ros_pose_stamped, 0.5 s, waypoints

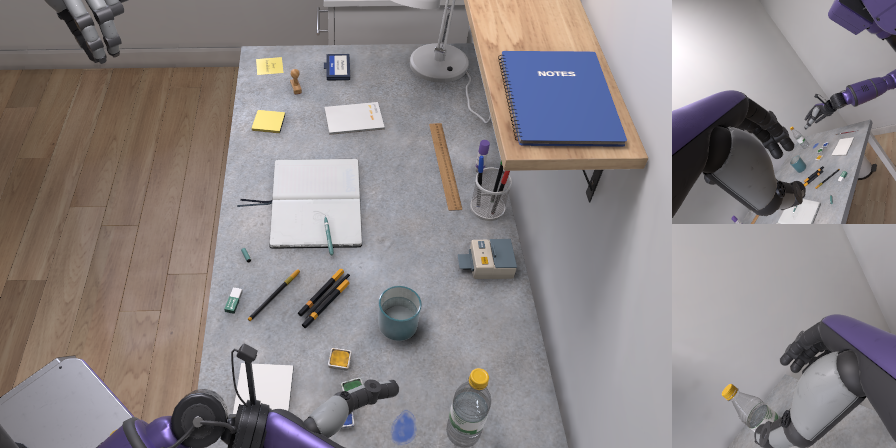R 567 -795 919, 92 -27 -30, -28 -96 1, 120, tips 26 8 218, 36 155 220, 7 155 220, -22 156 213, -48 159 190. L 644 112 1162, -5 -53 -85, 8 84 -53, 60, tips 27 -39 217, 41 -125 220, 11 -125 219, -18 -70 116, -37 -69 104. Camera 137 -1058 1995, 46 46 -76, 70 -71 -1
right_pose: {position: {x: 0.5668, y: -0.7947, z: 0.9191}, orientation: {x: 0.798, y: -0.109, z: 0.586, w: 0.089}}
right_gripper: {position: 0.1201}
right_thumb: {thumb_x: 0.0262, thumb_y: 0.0084, thumb_z: 0.2180}
right_index: {index_x: 0.0365, index_y: 0.1546, index_z: 0.2196}
right_middle: {middle_x: 0.0066, middle_y: 0.1548, middle_z: 0.2196}
right_ring: {ring_x: -0.0222, ring_y: 0.1556, ring_z: 0.2129}
right_little: {little_x: -0.0484, little_y: 0.1595, little_z: 0.1899}
left_pose: {position: {x: 0.6439, y: 0.1120, z: 1.1623}, orientation: {x: -0.044, y: -0.960, z: 0.277, w: 0.013}}
left_gripper: {position: 0.0598}
left_thumb: {thumb_x: 0.0268, thumb_y: -0.0388, thumb_z: 0.2173}
left_index: {index_x: 0.0412, index_y: -0.1249, index_z: 0.2196}
left_middle: {middle_x: 0.0114, middle_y: -0.1248, middle_z: 0.2188}
left_ring: {ring_x: -0.0176, ring_y: -0.0704, ring_z: 0.1156}
left_little: {little_x: -0.0372, little_y: -0.0685, little_z: 0.1037}

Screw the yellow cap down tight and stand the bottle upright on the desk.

right_pose: {position: {x: 0.5444, y: -0.7881, z: 0.9411}, orientation: {x: 0.818, y: -0.103, z: 0.559, w: 0.083}}
right_gripper: {position: 0.1203}
right_thumb: {thumb_x: 0.0263, thumb_y: 0.0086, thumb_z: 0.2180}
right_index: {index_x: 0.0365, index_y: 0.1548, index_z: 0.2196}
right_middle: {middle_x: 0.0067, middle_y: 0.1550, middle_z: 0.2196}
right_ring: {ring_x: -0.0223, ring_y: 0.1557, ring_z: 0.2129}
right_little: {little_x: -0.0485, little_y: 0.1586, little_z: 0.1905}
left_pose: {position: {x: 0.6441, y: 0.1120, z: 1.1619}, orientation: {x: -0.044, y: -0.960, z: 0.277, w: 0.011}}
left_gripper: {position: 0.0603}
left_thumb: {thumb_x: 0.0267, thumb_y: -0.0389, thumb_z: 0.2173}
left_index: {index_x: 0.0409, index_y: -0.1250, index_z: 0.2196}
left_ring: {ring_x: -0.0177, ring_y: -0.0705, ring_z: 0.1155}
left_little: {little_x: -0.0366, little_y: -0.0685, little_z: 0.1040}
